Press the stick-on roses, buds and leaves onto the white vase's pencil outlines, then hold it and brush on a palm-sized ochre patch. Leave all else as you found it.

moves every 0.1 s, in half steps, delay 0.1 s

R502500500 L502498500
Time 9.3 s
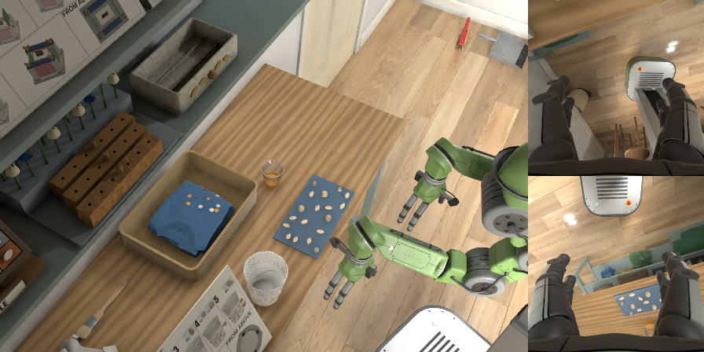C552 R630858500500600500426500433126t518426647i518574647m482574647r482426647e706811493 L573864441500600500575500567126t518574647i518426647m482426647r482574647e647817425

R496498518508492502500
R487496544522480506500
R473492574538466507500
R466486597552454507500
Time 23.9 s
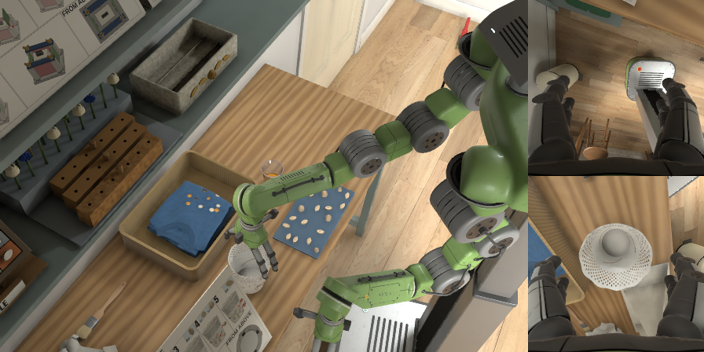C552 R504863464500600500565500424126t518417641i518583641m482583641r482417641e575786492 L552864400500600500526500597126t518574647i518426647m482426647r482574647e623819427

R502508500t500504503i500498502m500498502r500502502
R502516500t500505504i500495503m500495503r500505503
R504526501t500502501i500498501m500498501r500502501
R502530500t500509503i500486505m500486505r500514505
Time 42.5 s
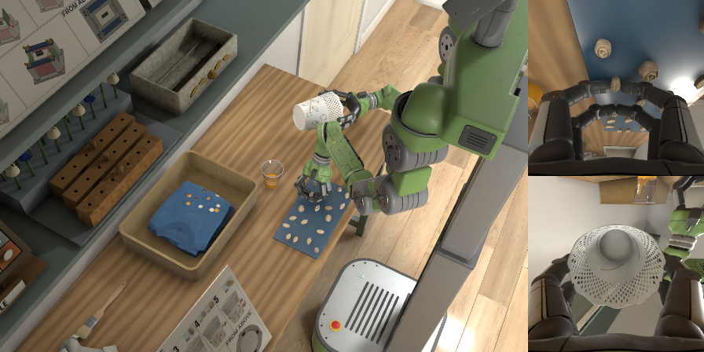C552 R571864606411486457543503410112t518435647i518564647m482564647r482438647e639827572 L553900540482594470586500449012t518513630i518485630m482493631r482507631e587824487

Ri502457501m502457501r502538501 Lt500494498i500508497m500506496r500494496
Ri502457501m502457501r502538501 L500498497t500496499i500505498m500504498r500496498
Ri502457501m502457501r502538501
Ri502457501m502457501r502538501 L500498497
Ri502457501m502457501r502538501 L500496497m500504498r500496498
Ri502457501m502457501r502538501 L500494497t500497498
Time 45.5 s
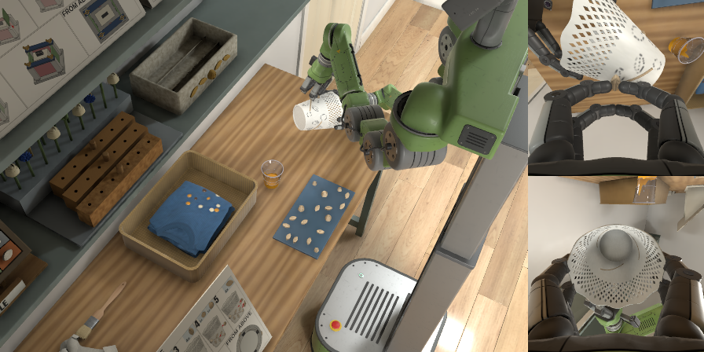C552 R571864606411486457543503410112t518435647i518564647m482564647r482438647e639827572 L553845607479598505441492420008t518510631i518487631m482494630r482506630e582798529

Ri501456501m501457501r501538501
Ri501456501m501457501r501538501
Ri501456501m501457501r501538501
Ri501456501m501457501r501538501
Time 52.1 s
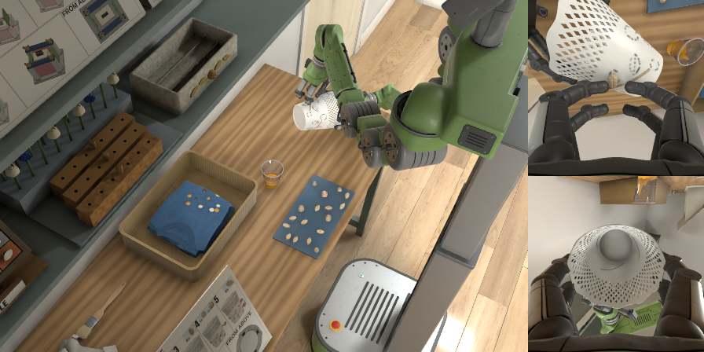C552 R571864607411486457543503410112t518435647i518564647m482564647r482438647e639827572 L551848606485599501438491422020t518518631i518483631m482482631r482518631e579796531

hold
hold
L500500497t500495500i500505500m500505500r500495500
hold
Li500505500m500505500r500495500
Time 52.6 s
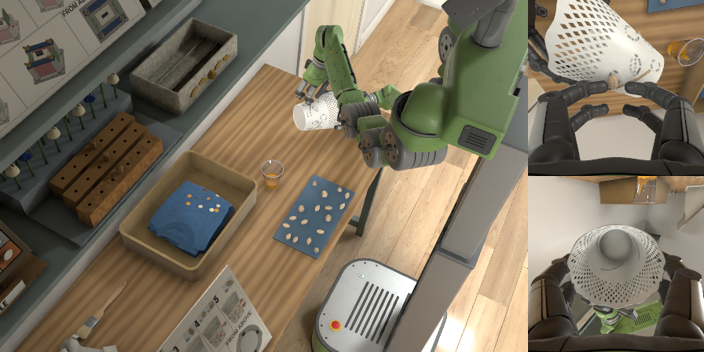C552 R571864606411486457543503410112t518435647i518564647m482564647r482438647e639827572 L551848606485599501438491422016t518516630i518484631m482484631r482516631e579796531

Lt500497500i500499499m500505500r500495500
L500496494t500497500m500505500r500495500
Lt500497500m500505500r500495500
Lt500497500m500505500r500495500
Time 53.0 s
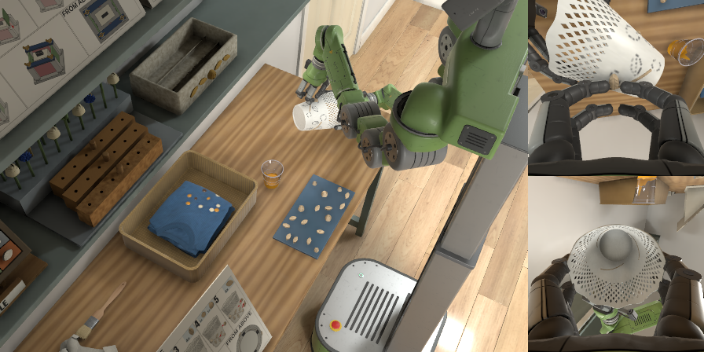C552 R571864606411486457543503410112t518435647i518564647m482564647r482438647e639827572 L551848606485599501438491422012t518511630i518483631m482490631r482510631e579796530

Lt500496500m500505500r500495500
Lt500496500
Lt500496500
Lt500501500m500502499r500498499
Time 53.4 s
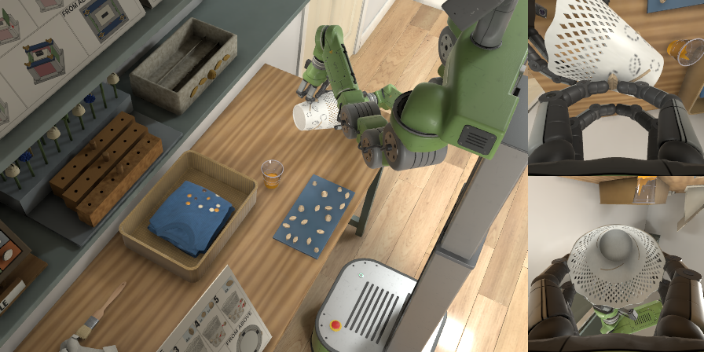C552 R571864606411486457543503410112t518435647i518564647m482564647r482438647e639827572 L551848606485599501438491422008t518507631i518483630m482493632r482507632e579796530

Lt500499498i500505498m500506496r500494496
Li500506498m500507496r500493496
L502494499t500497498i500507497m500508495r500492495
L500490500t500496498i500507497m500508495r500492495
L500486500i500508497m500509495r500491495
L500488497t500495497i500508496m500510494r500490494
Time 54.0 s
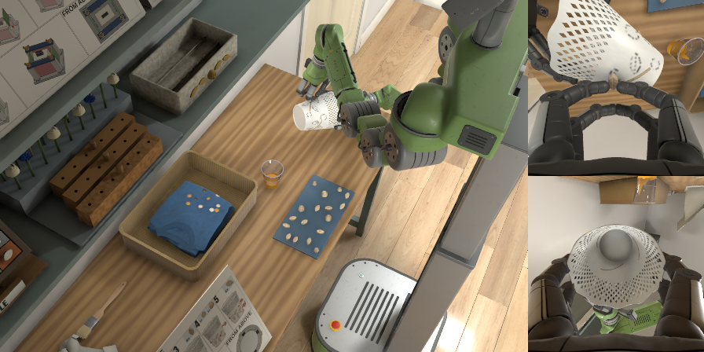C552 R571864606411486457543503410112t518435647i518564647m482564647r482438647e639827572 L551847606485599501438491422008t518508630i518484630m482494631r482506631e579796531

L500492497t500494496i500509496
Li500510495m500511493r500489493
hold
Lt500492495i500511494m500513492r500487492
hold
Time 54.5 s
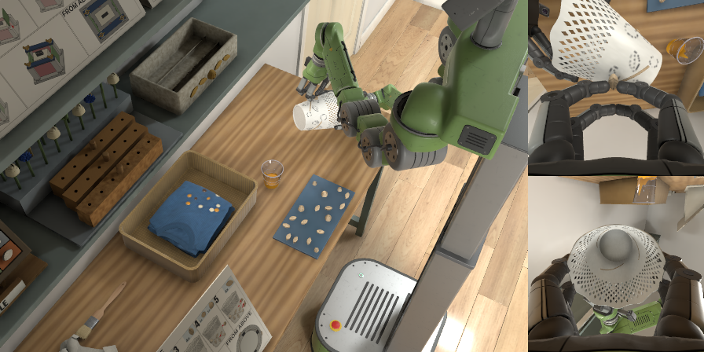C552 R571864606411486457543503410112t518435647i518564647m482564647r482438647e639827572 L551846606485599501438491422008t518508630i518484630m482494631r482506631e579795531

L502498496
L504500492504496505500
L507504486506492508500
L507506486505492506500
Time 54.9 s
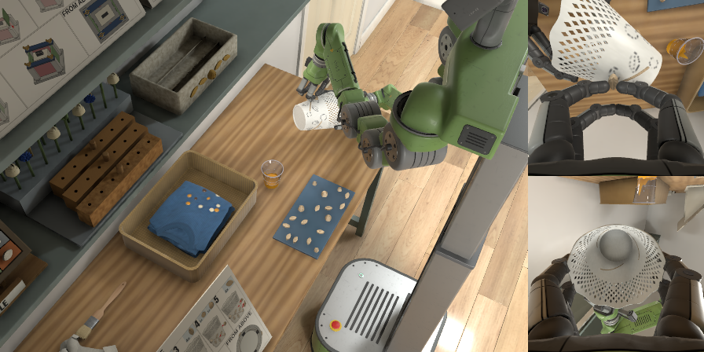C552 R571864607411486457543503410112t518435647i518564647m482564647r482438647e639827572 L551846606483599502440491421008t518508631i518484630m482494631r482506631e579796530

L504506492
hold
L500500497
hold
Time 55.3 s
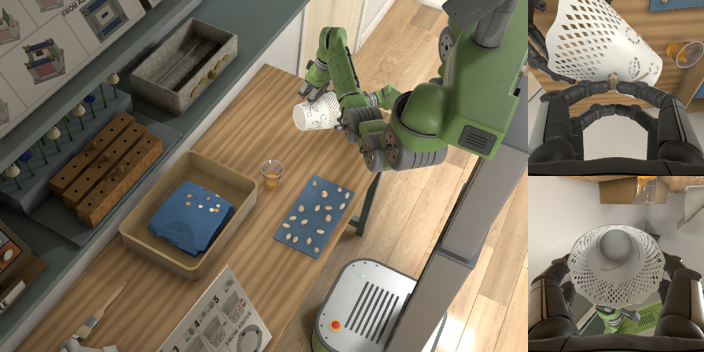C552 R571864606411486457543503410112t518435647i518564647m482564647r482438647e639827572 L552847605481598503442491419008t518508631i518484630m482494631r482506631e580799528

hold
Lt500494496i500509495m500510494r500490494
L503496497t500498498i500503498m500504498r500496498
Lt500501500i500499500m500499500r500501500
L502496499t500502500
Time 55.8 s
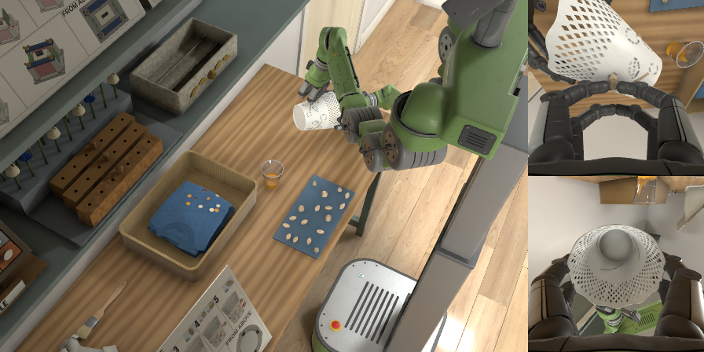C552 R571864606411486457543503410112t518435647i518564647m482564647r482438647e639827572 L552847605481598503442491419008t518508630i518484630m482494631r482506631e580799528

L498492501t500503500i500498500m500498500r500502500
L496488501t500506500i500494500m500493499r500507499
L491490492t500509500i500492500m500489499r500511499
L487496482t500507500i500495500m500491500
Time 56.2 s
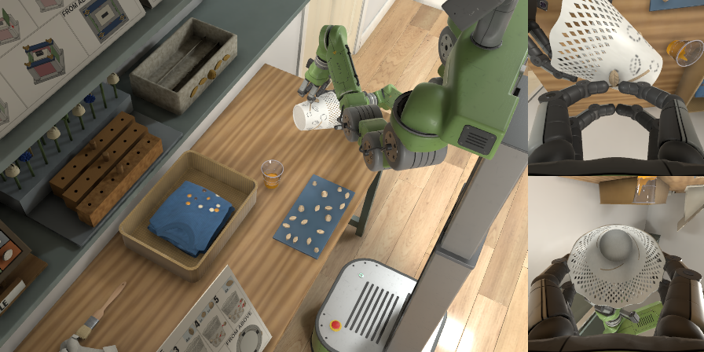C552 R571864607411486457543503410112t518435647i518564647m482564647r482438647e639827572 L551846606481598503442491419016t518512630i518480630m482490630r482510631e580798529

L490500482i500499500
L495504488i500502500
L500506494i500504500
L503508495i500504500
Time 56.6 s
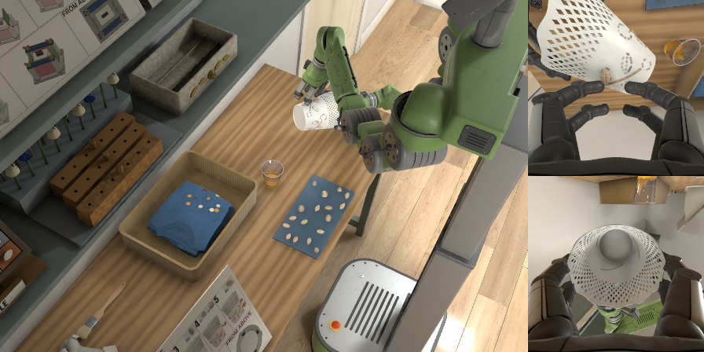C552 R571864606411486457543503410112t518435647i518564647m482564647r482438647e639827572 L550846603481598503442491419025t518518630i518478630m482483631r482518630e579799527

hold
Li500502500
L500494497i500502500
L502490499i500502501
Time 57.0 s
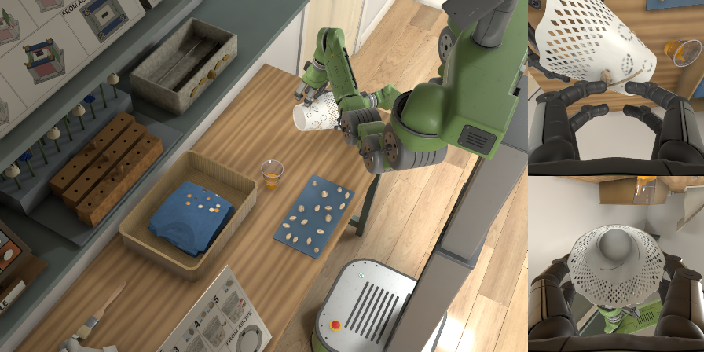C552 R571864606411486457543503410112t518435647i518564647m482564647r482438647e639827572 L550847603481598503442491419021t518518630i518481630m482483631r482518630e579799527

L507490505
L512498508
L511504504i500499500
L506508498
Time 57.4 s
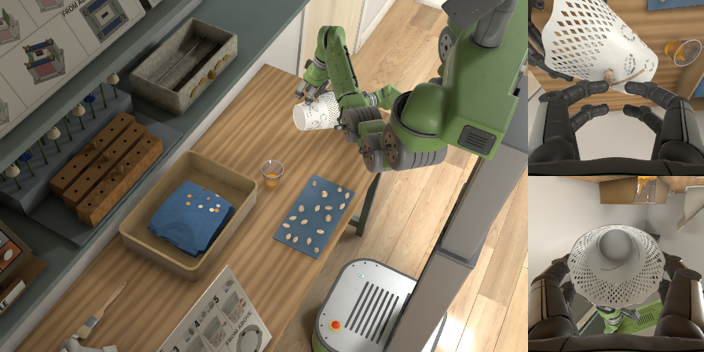C552 R571864606411486457543503410112t518435647i518564647m482564647r482438647e639827572 L551846605481598503442491419020t518518630i518483631m482483631r482518630e580798528

hold
L500504494
hold
hold
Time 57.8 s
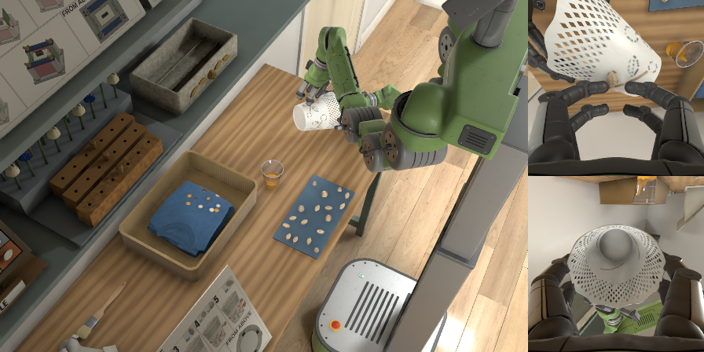C552 R571864606411486457543503410112t518435647i518564647m482564647r482438647e639827572 L551848605481598503442491419019t518518630i518483630m482483631r482518630e580799528

L502500496
hold
Li500498502
L502500493501502502500i500497502
L501500489503502500500
hold
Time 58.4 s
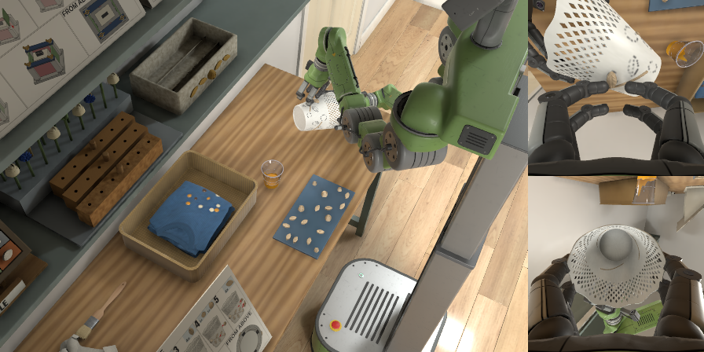C552 R571864606411486457543503410112t518435647i518564647m482564647r482438647e639827572 L551847605481598503442492419020t518518630i518483630m482483631r482518630e580799528

L502502490
L502502493
hold
Li500499502
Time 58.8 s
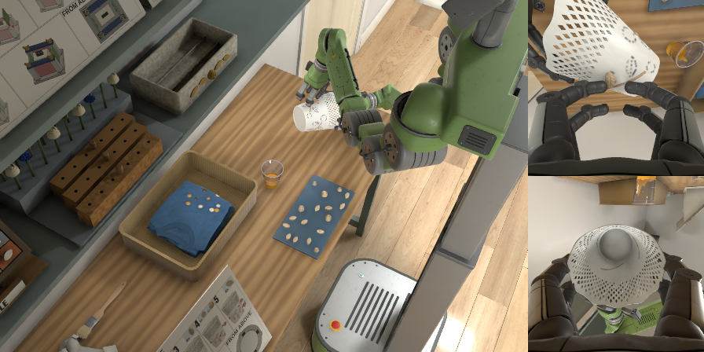C552 R571864606411487457543503410112t518435647i518564647m482564647r482438647e639827572 L551847604482598504441493419021t518518630i518481631m482483631r482518630e580800527

hold
Li500500502
hold
hold
Li500500501
hold
L500502494
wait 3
L503502495
L506504498
hold
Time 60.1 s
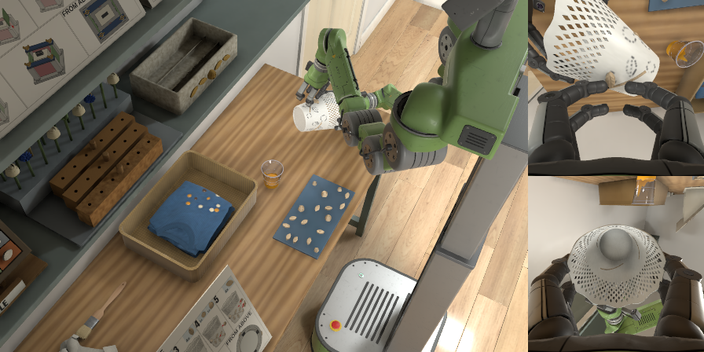C552 R571864606411487457543503410112t518435647i518564647m482564647r482438647e639827572 L551847604482598504441493419020t518518630i518482631m482483631r482518630e580800527

Li500500501
L500502494i500499501
L498502491
hold
L501502492i500499501
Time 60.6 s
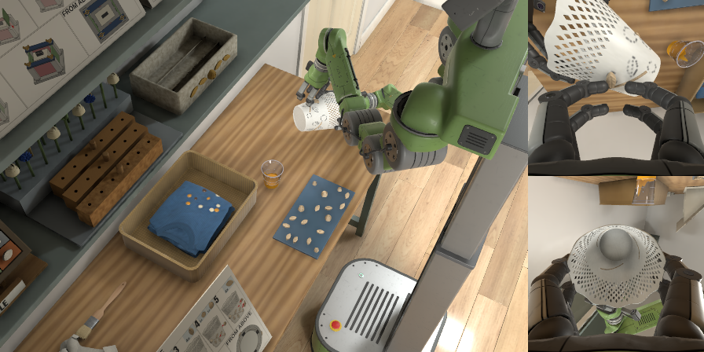C552 R571864606411487457543503410112t518435647i518564647m482564647r482438647e639827572 L551847604482598504441493419020t518518630i518482631m482483631r482518630e580800527

hold
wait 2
L503502497t500506500i500494501m500494500r500505500
Rt500525503i500455501r500537501 L506502500i500492501r500506500
L506494500i500491501
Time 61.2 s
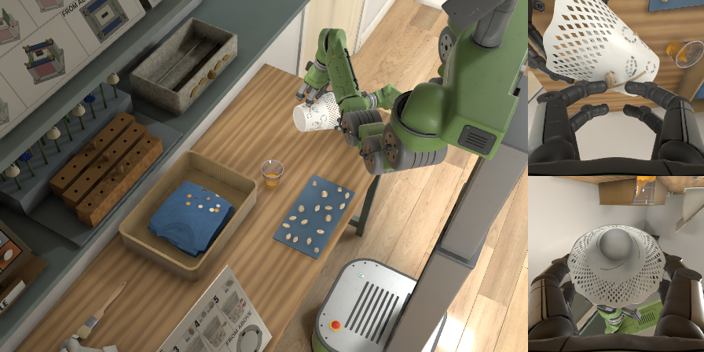C552 R571864606411487457543503410112t518435647i518564647m482564647r482438647e639827572 L551847604482598504441493419022t518519631i518481630m482481631r482519630e580800527

L507484496i500491502m500497500
L509466489501506502500i500499500
L521458475498514501500
L541460447496530498500i500503499
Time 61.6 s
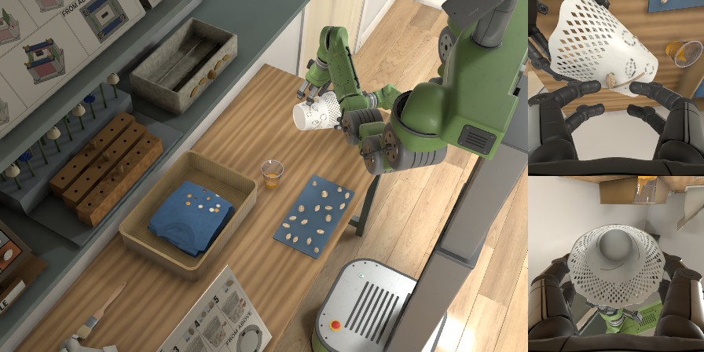C552 R571864607411486457543503410112t519435647i518564647m482564647r482438647e639827572 L553843603481598505439492421035t518524630i518473631m482476631r482524630e581800526

L559474421495546494500e523540441
R502498496490498495500 L563504404495556491500e522556424
R502498496479496491500 L559532403497562487500e516558413
R500498497470496486500 L552560406499562483500e512558406
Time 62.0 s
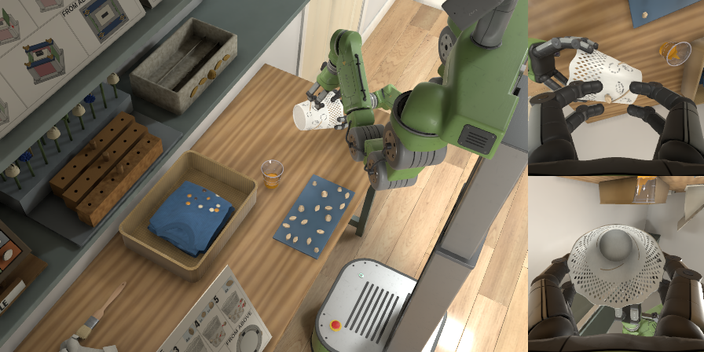C552 R571864606411486457544498410112t519435647i518564647m482564647r482438647e639826572 L564841588487599508417494445033t518524630i518476630m482476631r482524630e586811510

R499498498466496484500e500500500 L544576413503562482500e511556402
R499498498469496485500 L538590418507558484500e513558397
R502498499474496488500e500504497 L535594421511556485500e514560396
R500496497484496493500 L536596425515552490500
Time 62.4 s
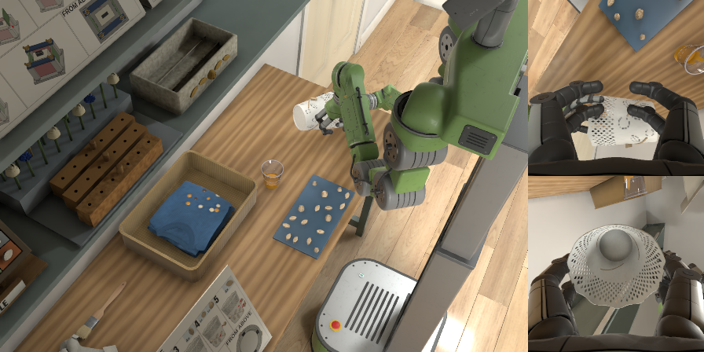C552 R571864607411486457545474415112t519435647i518564647m482564647r482438647e639827572 L573857571503599514401505484033t518524630i518476630m482476631r482524630e589823489

R502498496 L537598426518550493500
L540598430520548499500
L540598432521548503500
L539594438521542506500
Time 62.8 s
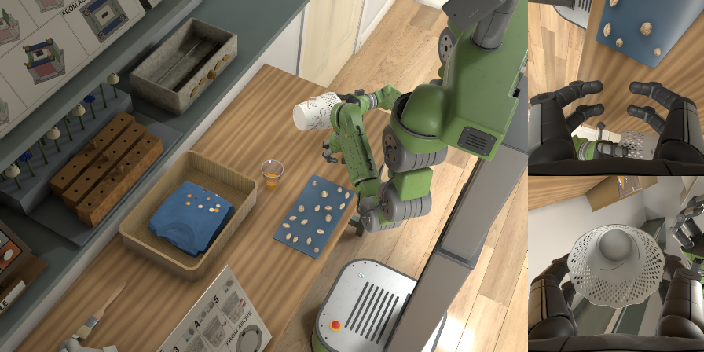C552 R571864606411486457545468417112t519435647i518564647m482564647r482438647e639827572 L580874559512597522402509516033t518524630i518476630m482476631r482524630e592829472

R500498497 L537588448519536507500
L526568465514524507500
L514544480507514505500
L505522493504506502500
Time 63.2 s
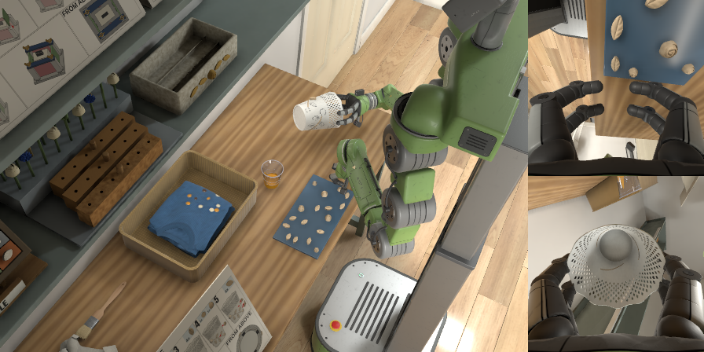C552 R571864606411486457545468417112t519435647i518564647m482564647r482438647e639826573 L587893549515594530409501541033t518524630i518476630m482476631r482524630e597830455

L503510497
L502502499
hold
hold
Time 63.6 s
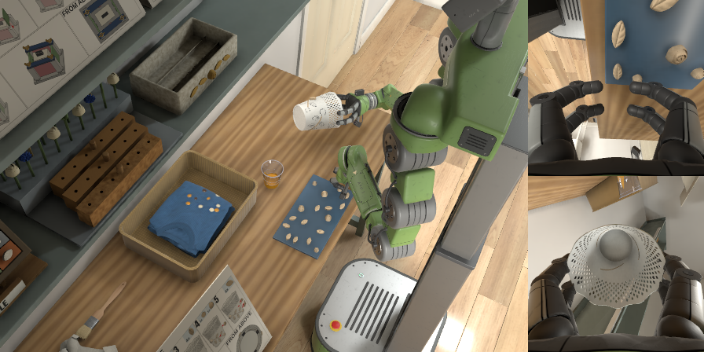C552 R571864606411486457545468417112t519435647i518564647m482564647r482438647e639826573 L588895548515594531410500543033t518524630i518476630m482476631r482524630e597830454

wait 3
L500500500
hold
hold
L502498499
L502500499t500498500i500503500m500503500r500498500
L499510498500498500500t500496500i500505500m500505500r500495500
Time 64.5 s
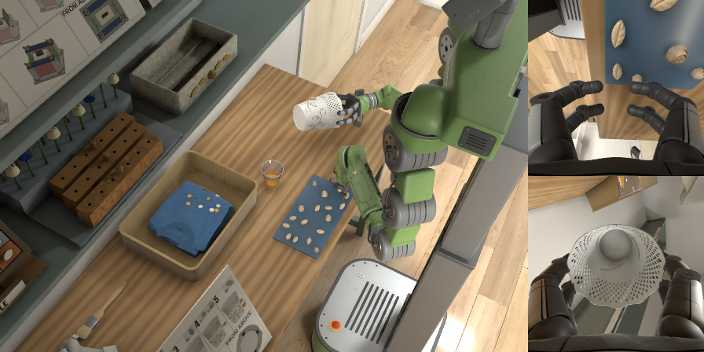C552 R571864606411486457545468417112t519435647i518564647m482564647r482438647e639826573 L588895549515594531410500543033t518524630i518476630m482476631r482524630e597830454

L495520497t500496500m500505500
L496522498500498500500t500497500i500505500m500505500r500495500
L499518498t500497500i500505500m500505500r500495500
L500512497i500505500m500505500r500495500
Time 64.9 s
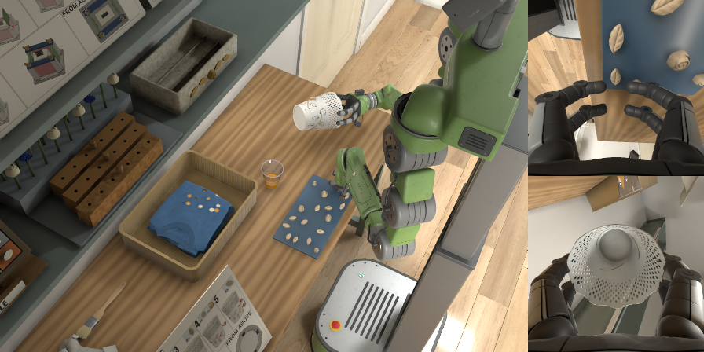C552 R571864606411486457545468417112t519435647i518564647m482564647r482438647e639827573 L587898549515594531409500542024t518520630i518481630m482481631r482519630e597831455

L502506496t500497500i500505500m500505500r500495500
Lt500497500i500505500m500505500r500495500
Lt500496500i500505500m500505500r500495500
Lt500496500i500505500m500505500r500495500
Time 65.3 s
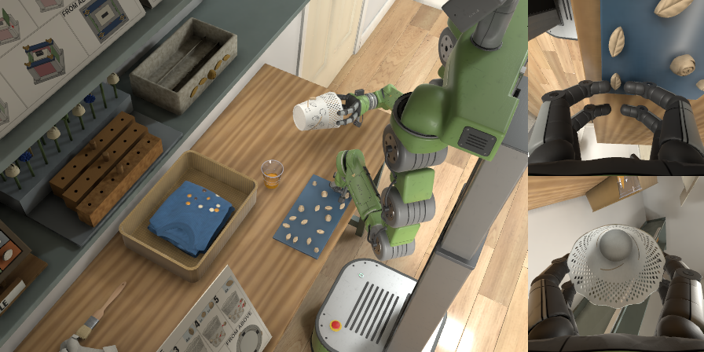C552 R571864606411486457545468417112t519435647i518564647m482564647r482438647e639826573 L587900548515594531409500542014t518517631i518486630m482487631r482514630e597831455

Lt500496500i500505500m500505500r500495500
Lt500496500i500505500m500505500r500495500
Lt500501500i500500499m500505500r500495500
Lt500498498i500503498m500502498r500498499
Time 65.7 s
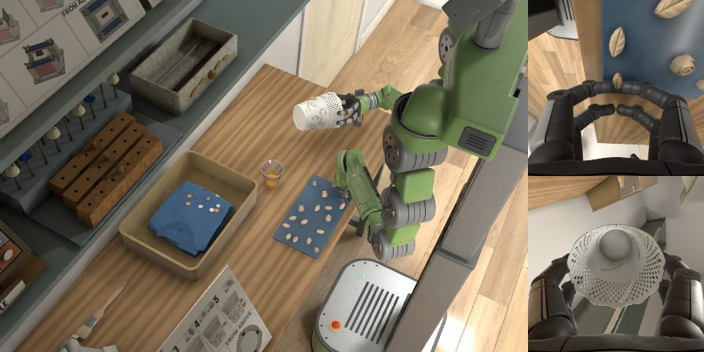C552 R571864606411486457545468417112t519435647i518564647m482564647r482438647e639826573 L587900548514594531409500542008t518513631i518490631m482492631r482508630e597831455

Lt500496497i500506496m500504496r500496497
hold
Lt500495498i500508497m500506497r500495497
Lt500494497i500509496m500506497r500495497
L502498499m500507497r500494497
L500496500t500493496i500510494m500507496r500493496
L500494500
L500488500t500495498i500507496m500504498r500496498
L500478500501498502500t500494497i500509495m500505497r500495497
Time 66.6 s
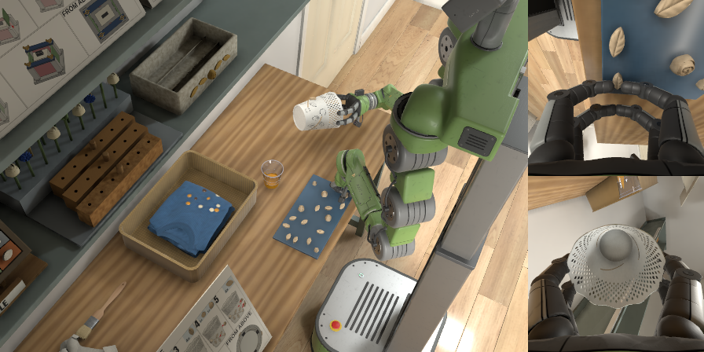C552 R571864606411486457545468417112t519435647i518564647m482564647r482438647e639827573 L587900548515594531409500542008t518513631i518490631m482494630r482506629e597831455

L494454508500490500500t500495498i500508496m500504498r500496498
L485426523499482498500t500495497
L472404545499468496500
L463398558498456494500t500494497i500509495m500506497r500494497
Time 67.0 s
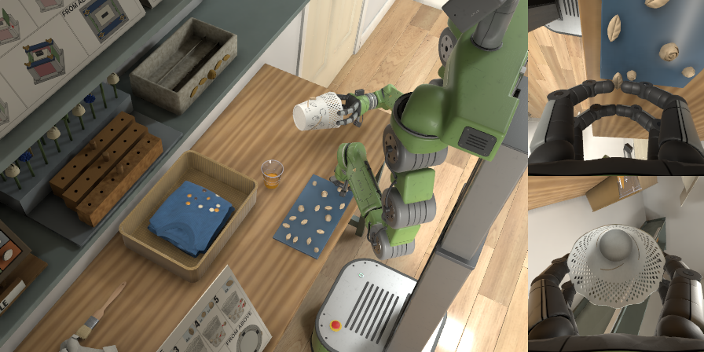C552 R571864606411486457545468417112t519435647i518564647m482564647r482438647e639826573 L585888552512594532406501533008t518513631i518490631m482494630r482506630e596830459

L458394565498446494500t500493496i500511494m500507496r500493496
L455394564496440495500t500492495i500512493m500508495r500492495
L454394563497436497500i500513492m500509494r500491495
L451394563496434498500t500491494i500514491m500510493r500490494
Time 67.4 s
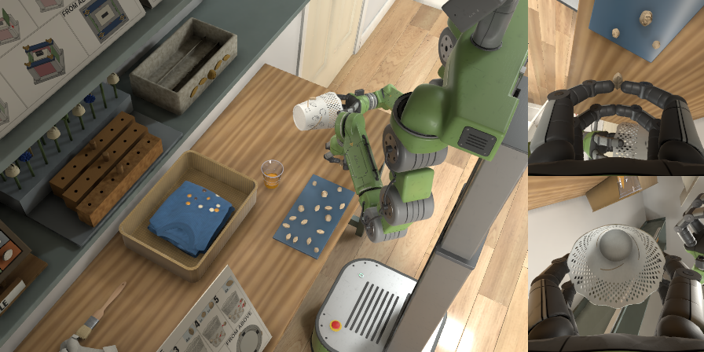C552 R571864607411486457545468417112t519435647i518564647m482564647r482438647e639827573 L576867565503594533400505495008t518513631i518490631m482494630r482506629e592828475

L449398564497432500500
L447402571498432501500
L444416579500436503500
L440430587498440504500t500492495i500512493m500509495r500492495
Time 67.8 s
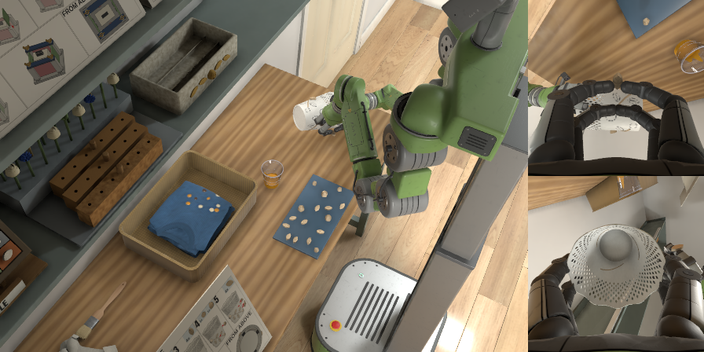C552 R571864606411486457545468417112t519435647i518564647m482564647r482438647e639827572 L566849577490595530411505455008t518513631i518490631m482494630r482506629e588822490

L440456593500446506500t500493496m500508496r500493496
L444484592501454507500t500492495m500509494r500492495
L461512565501470504500t500491495i500514492m500510494r500490495
L480522532503484503500t500491494i500514491r500490494
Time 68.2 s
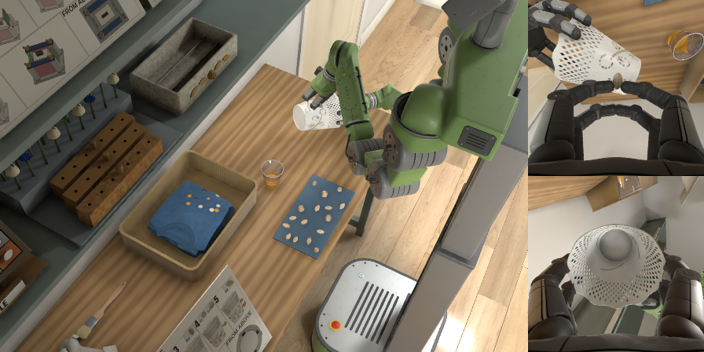C552 R571864607411486457545468417112t519435647i518564647m482564647r482438647e639827572 L552840598475595521436501423008t518513631i518490631m482495630r482506629e583808516

L494522508
hold
L502502496501500502500t500493496i500511494m500507496r500493496
Lt500496497i500508496m500504498r500496498
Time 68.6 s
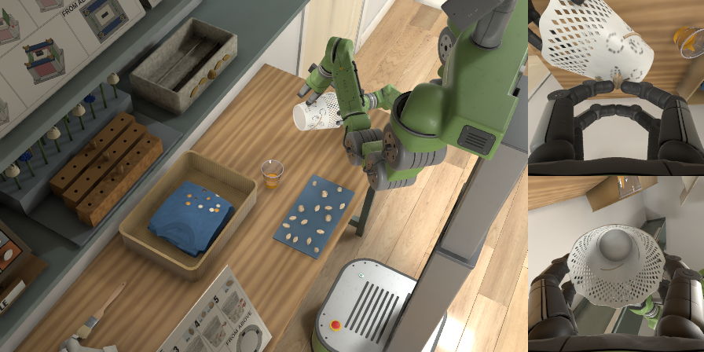C552 R571864606411486457545468417112t519435647i518564647m482564647r482438647e639827572 L550843601474594521439501421008t518513631i518490631m482494630r482506630e583809516

hold
hold
L500510503502496499500
Rt499525503i501455501m501457501r501537501 L500518503502494499500
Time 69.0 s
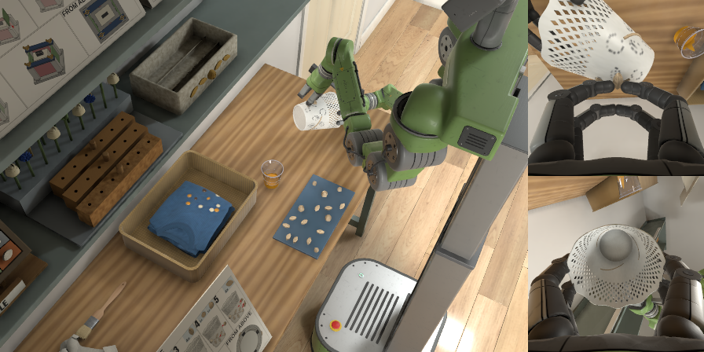C552 R571864607411486457545468417112t519435647i518564647m482564647r482438647e639827572 L550843601473594521440501420008t518513631i518490632m482494630r482506630e583809516

L501518502
L502510499500498500500
Ri501455501m501458501r501537501
Ri501456501m501458501r501537501
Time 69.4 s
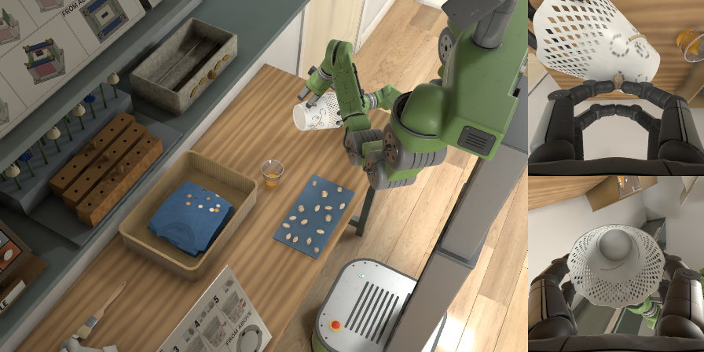C552 R571864606411486457545468417112t518435647i518563647m482563647r482437647e639827572 L550847602473594520442501419008t518514631i518490631m482494630r482506630e583809517

Ri501456501m501458501r501537501
Ri501456501m501458501r501537501
Ri501456501m501458501r501537501 Lt500496498i500505497m500503498r500497498
Ri501456501m501458501r501537501 Lt500499499i500502499m500501499r500499499
Ri501456501m501458501r501537501 Lt500501500i500499500m500499500r500501500
Ri501456501m501458501r501537501 L500498494t500502500m500499500r500501500
Ri501456501m501458501r501537501 Lt500503500i500497500m500498500r500502500
Ri501456501m501458501r501537501 L498492494t500503500i500497500m500498500r500502500
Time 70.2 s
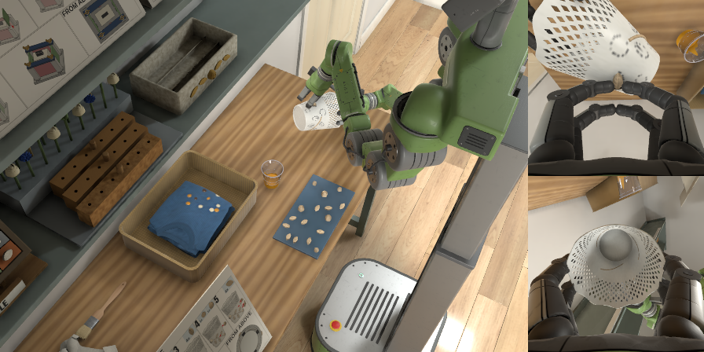C552 R571864606411486457545468417112t518435647i518563647m482563647r482437647e639827572 L550847602473594520442501419010t518515631i518489631m482493630r482508630e583809516

Ri501456501m501458501r501537501 L496486495t500505500i500493500m500493500r500507500
Ri501456501m501458501r501537501 L490488488i500493499m500490500r500509500
Ri501456501m501458501r501537501 L484496482t500501499
Ri501456501m501458501r501537501 L489502483i500498499
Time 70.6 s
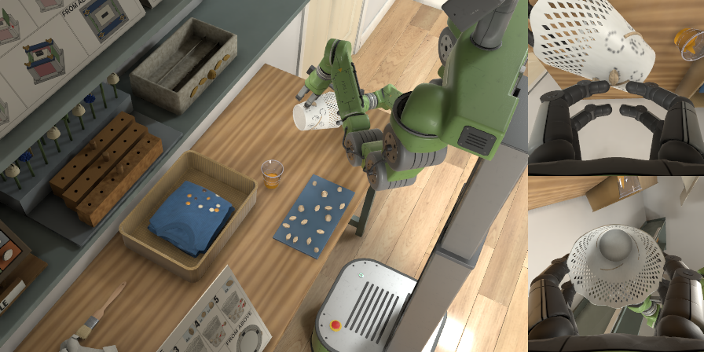C552 R571864607411486457545468417112t518435647i518563647m482563647r482437647e639827572 L548845600473594520442501419022t518520631i518482631m482484630r482516630e582809515

Ri501456501m501458501r501537501 L495504491
Ri501456501m501458501r501537501 L500506497t500499500
Ri501456501m501458501r501537501 L502508499
hold
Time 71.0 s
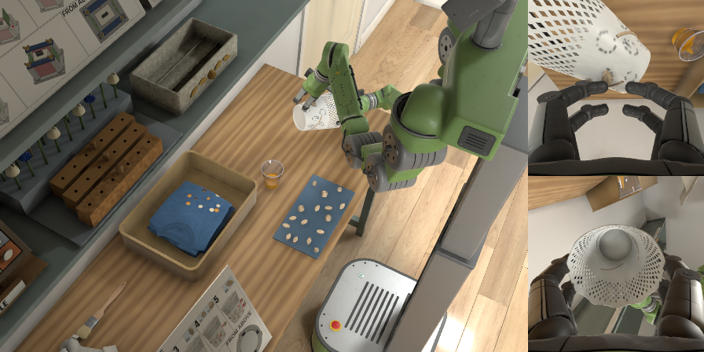C552 R571864606411486457545468417112t518435647i518563647m482563647r482437647e639827572 L548847600473594520442501419020t518519630i518483629m482482630r482517630e582810515

Li500499501
L502494496i500499502
L503488497
L508490504i500499502
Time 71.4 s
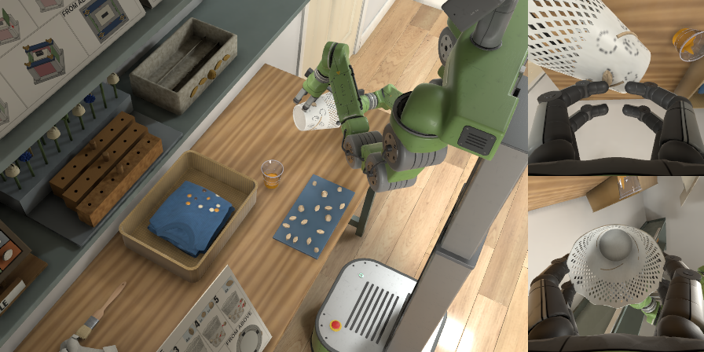C552 R571864607411486457545468417112t518435647i518563647m482563647r482437647e639827572 L548846600473594520442501419021t518518631i518482631m482482630r482517630e582810515

L512496508
L510506505r500501501
L504508499i500500499
L502508496
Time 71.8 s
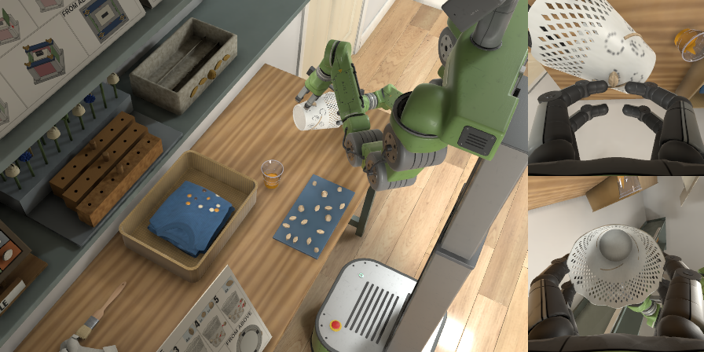C552 R571864607411486457545468417112t518435647i518563647m482563647r482437647e639827572 L549847601473594520442501419021t518518631i518482631m482482630r482518631e583809516

hold
hold
hold
hold
L498496494
